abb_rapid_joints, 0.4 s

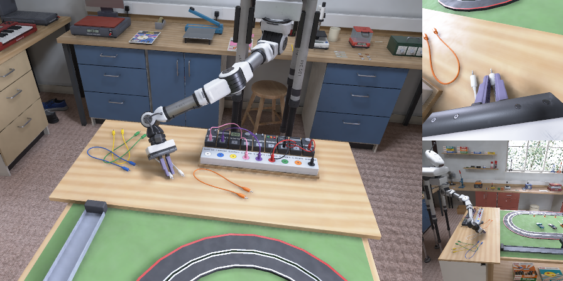R joints 20 83 115 53 122 88 -122, 819 -350 18, 54 47 -70, 64 -76 -1, 11. Torso joints 676. Base. Camera 1771 -43 890, -80 -12 -58, -17 99 2
MoveAbsJ [19.6,82.8,115.0,53.2,121.6,88.1,-122.0], vmax, fine, tool0;
g_MoveTo 11.4;
Set_torso [675.8];
Set_base [0.0,0.0,0.0];

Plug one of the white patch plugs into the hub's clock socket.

MoveAbsJ [15.5,88.6,113.2,62.9,120.3,90.8,-121.2], vmax, fine, tool0;
g_MoveTo 0.3;
